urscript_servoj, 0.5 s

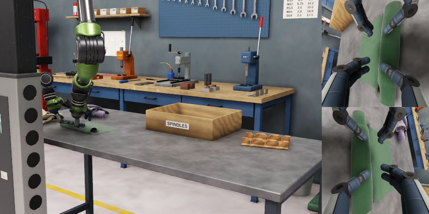R joints -55 -37 105 11 -52 37, 238 -45 50, 66 37 -65, 72 -5 69, 22, tips 0 -19 145, 12 20 147, -12 20 147. L joints -42 -36 104 17 -57 13, 245 47 50, 60 -47 -65, -72 5 -69, 22, tips 0 19 145, 12 -20 147, -12 -20 147. Torso joints 839. Base. Camera -1076 -1496 458, 79 59 -17, 60 -80 0
servoj([-0.9623, -0.6408, 1.8262, 0.1890, -0.9001, 0.6455]) # right
rq_move(211) # right
set_thumb([0.000, -0.019, 0.145]) # right
set_index([0.012, 0.020, 0.147]) # right
set_middle([-0.012, 0.020, 0.147]) # right
servoj([-0.7261, -0.6364, 1.8235, 0.2996, -0.9872, 0.2191]) # left
rq_move(210) # left
set_thumb([0.000, 0.019, 0.145]) # left
set_index([0.012, -0.020, 0.147]) # left
set_middle([-0.012, -0.020, 0.147]) # left
set_torso([0.839])
set_base([0.000, 0.000, 0.0000])

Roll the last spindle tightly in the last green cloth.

servoj([-0.9592, -0.6384, 1.8194, 0.1912, -0.8983, 0.6412]) # right
rq_move(199) # right
set_thumb([0.000, -0.025, 0.147]) # right
set_index([0.012, 0.021, 0.147]) # right
servoj([-0.6932, -0.6444, 1.8600, 0.3045, -1.0291, 0.1721]) # left
rq_move(197) # left
set_thumb([0.000, 0.025, 0.146]) # left
